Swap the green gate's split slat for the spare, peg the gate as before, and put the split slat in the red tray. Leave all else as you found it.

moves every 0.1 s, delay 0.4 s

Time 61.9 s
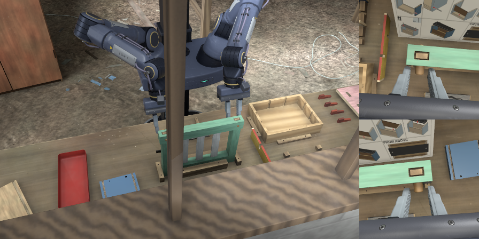C545 R489733462509593463403500476030e422667531 L556731478508594467403500475030e577646566

R507518516499480498500 L508472531
R507519516500480498504 L507475528500500500503
R507519516499480499500e485522496 L505480522
R506519515499480499500 L504486516
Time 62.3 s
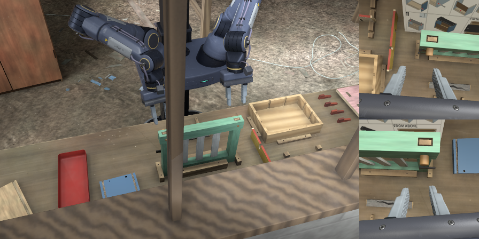C545 R488733474516592464408500460036e416665539 L558721490508594467403500475050e580640578

R506519514499480498500 L503492509
R507518514500480498504
R507518514499480498500
R507518513499480499500
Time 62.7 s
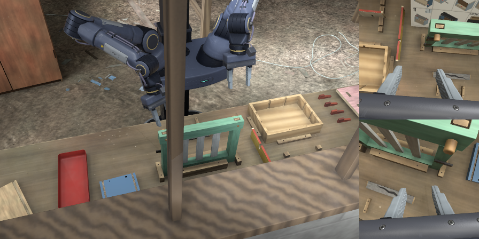C545 R491741480528591469423502436044e410671538 L561711500508594466403499475060e584636591

R506518512499480499500e492529492
R507518511499480498500
R507518510499480498500
R507518510499480499500
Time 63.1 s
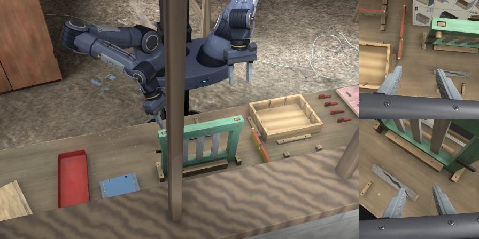C545 R494749485538590478444503417048e405681537 L562709502508594466403499475060e584636593

R507517509499481499500
R507518509499480498500
R507518508499480498500e502529490
R507517508499480499500e503527490
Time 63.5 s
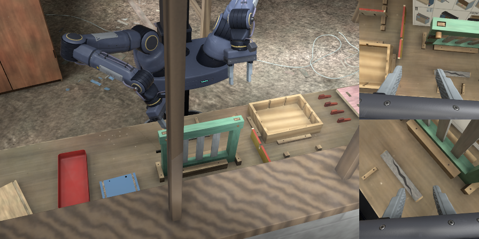C545 R496757490545589488470502405048e402692533 L562709502508594466403500475060e584636593

R506516507499482499500
R505514507499484499500
R504511506499488499500
R503508505499491499500
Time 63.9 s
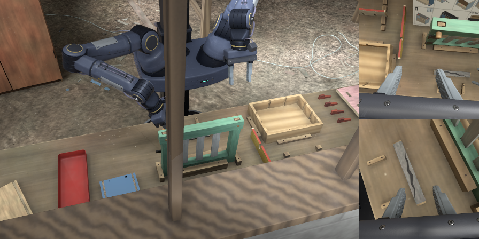C545 R499764493549587500498501400048e402703530 L562709502508594466403500475060e584636593

R501504502500495500500
R500501501
hold
hold
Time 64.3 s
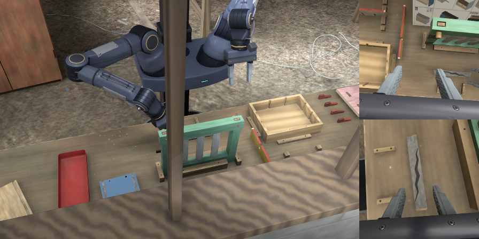C545 R501770495549587511521500402048e404711527 L562709502508594466403500475060e584636593

R500508501
R500517501500500500497
R500524501e500516500 Le500500498
R500522501499501500500e499516501
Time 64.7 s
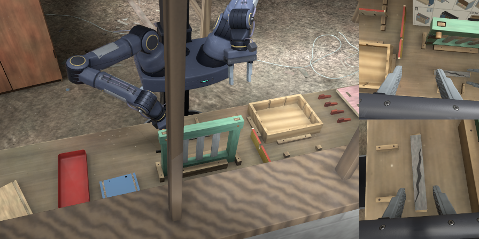C545 R501772496548587513526500403048e405712526 L562709502508594466403500475060e584636593

R500519501
R500514501
R501509501500500500500
hold
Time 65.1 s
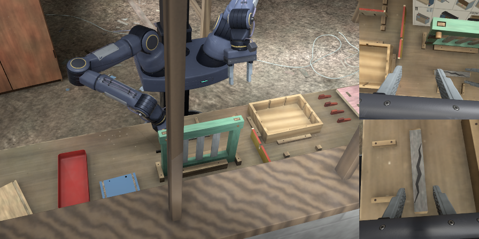C545 R501778496548587513526500403045e405715526 L562709502508594466403500475060e584636593

hold
R500499501500500500460
R500499501500500500460
R500499501500500500460
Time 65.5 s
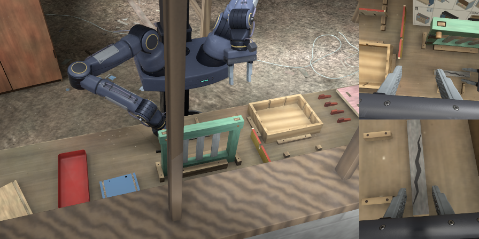C545 R501784496548587512525500403045e405719526 L562709502508594466403500475060e584635593

hold
hold
R500499501500500500469
hold
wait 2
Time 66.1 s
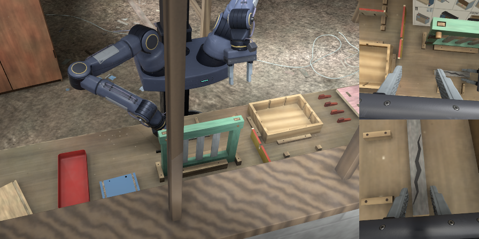C545 R501784496549587512525500403031e405719526 L562709502508594466403500475060e584635593

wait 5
R501488501500501500500
R500475501500503500500
R497461501499505500500e494477506 Le500501499
R491455501500508500500e490474512
R476460502500513500500e478473527
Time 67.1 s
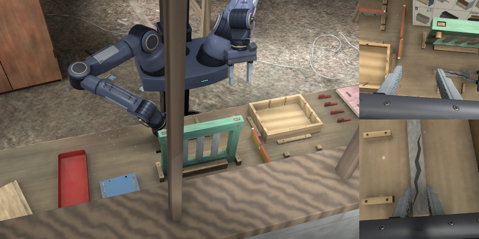C545 R501784496549587512525500403027e405719526 L562709502508594466403500475060e584635593

R460472504500517500500e472475540
R451482505500518499500e468482550
R448485504500519499500e472485553 L500500502
R448487503500520500500e477486553
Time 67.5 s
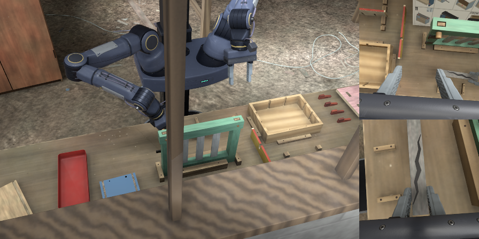C545 R498768496549587507516500401027e403711528 L562709502508594466403500475060e584636593

R448488503501520500500
R448489500500520500500
R449490496500519500500
R450492492500519500500e494492537
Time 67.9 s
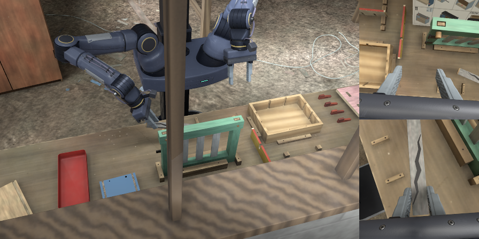C545 R478761497550586494489499401027e390702547 L561709503508594466403500475060e584636593

R451493488500520500500e497495529
R452495483500520500500e498496522
R454497479500520501500e500495512
R453499475500520501500
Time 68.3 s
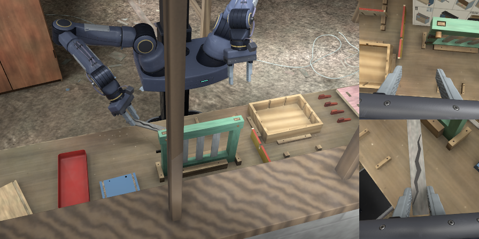C545 R457757496547586481462500407027e384696568 L561709503508594466403500475060e584636593

R455500472500519500500
R457501467499519500500
R457503463499520501500e501503485
R458504462499520501500
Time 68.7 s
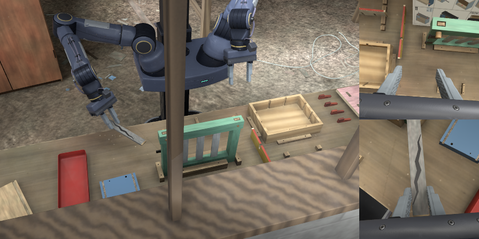C545 R437755488539587469438500422027e383694577 L561709502508594466403500475060e584636593

R458504461500520500500
R459505461500520500500
R461508462499519501500
R470519471499516501500e503513478
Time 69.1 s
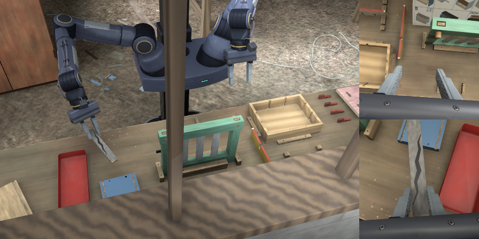C545 R419757474529586459419500442027e384694574 L561709502508594466403500475060e584636593

R481529482499513500500e501517483
R492530493500509500500e500514491
R498523498500505501500e500509495
R501512501
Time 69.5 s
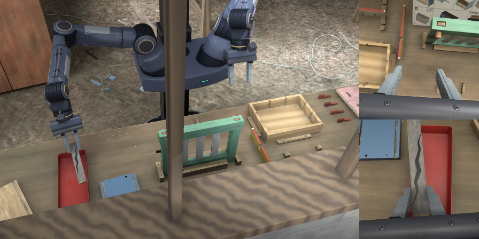C545 R402760458517586453406500466027e385696564 L561709502508594466403500475060e584636593

hold
hold
R501499501
R501499502
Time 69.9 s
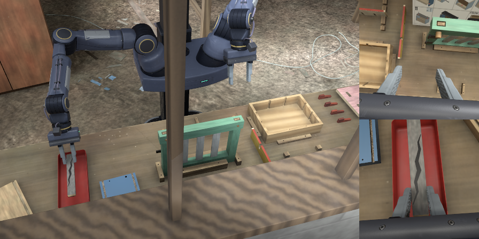C545 R399771454512587451403500476027e386701559 L561709503508594466403500475060e585636593

R499500509
R497502517
R497510519499501499500
R498518516
R499521509
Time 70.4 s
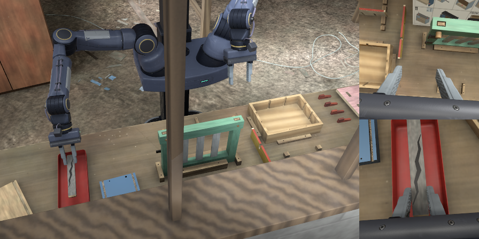C545 R399772455512587451403500476027e386702559 L561709502508594466403500475060e585636593

R500518504e498513500
R501513501
R501510501500500500515
hold
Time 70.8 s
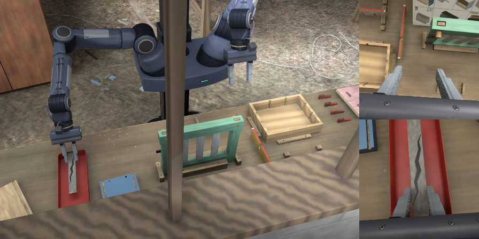C545 R398777461512586451403500477027e384702564 L561709503508594466403500475060e585636593

R500501501
hold
hold
hold
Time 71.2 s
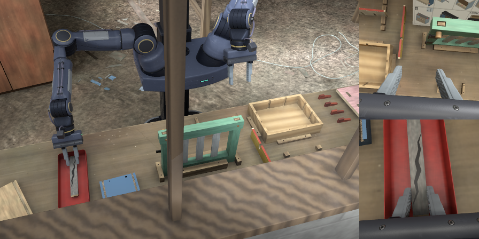C545 R398783461512586451403501477027e383706564 L561709503508594466403500475060e585635593

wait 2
R501490501
R501479501
R501466502
R500460505500500501506e502478508
R498455512e502475515
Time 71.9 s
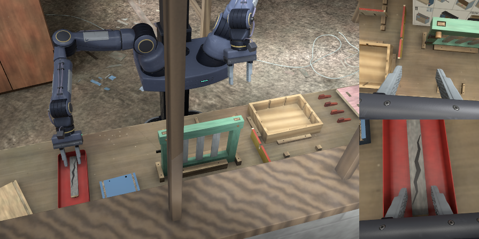C545 R397783461512586451403501477042e383707564 L561709503508594466403500475060e585635593

R497455519500500500512e502474522
R495456525e502475527
R494459527500500500516
R495463525
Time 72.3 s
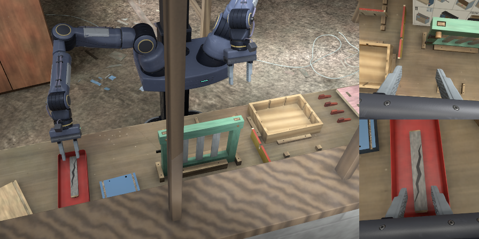C545 R397772462512586451403500477042e384699566 L561709503508594466403500475060e585636593

R496468522
R497476517
R498482513
R499490507
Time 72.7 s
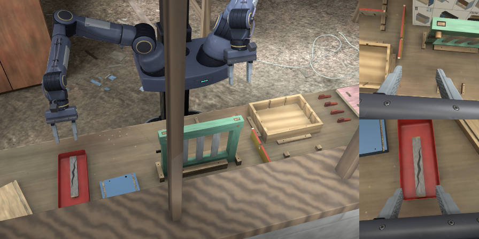C545 R395754471511586451403500477058e385689577 L561709503508594466403500475060e584636593

R500495502500500499503
hold
R501499501500500500500
hold
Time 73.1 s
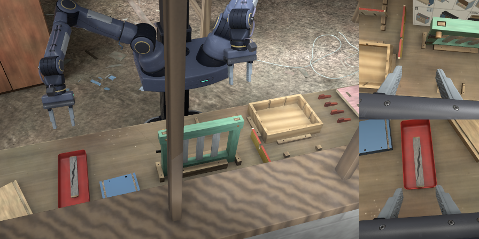C545 R394744478511586451403500477058e387682585 L561709503508594466403500475060e584636593

hold
hold
hold
hold
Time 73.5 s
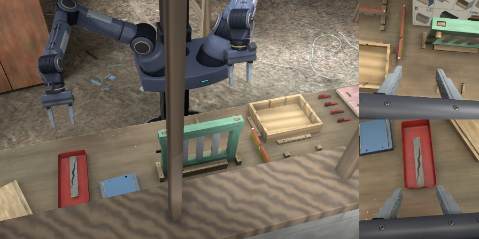C545 R394743478512586451403500477061e387682585 L561709502508594466403500475060e584636593

hold
hold
hold
hold
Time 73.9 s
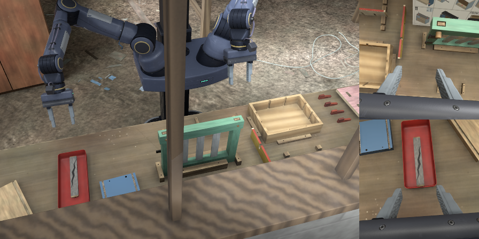C545 R394743478512586451403500477061e387682585 L561709503508594466403500475060e584636593

hold
hold
hold
hold
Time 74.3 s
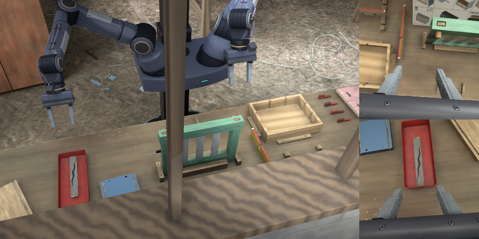C545 R394743478512586451403500477061e387682585 L561709503508594466403500475060e584636593

done
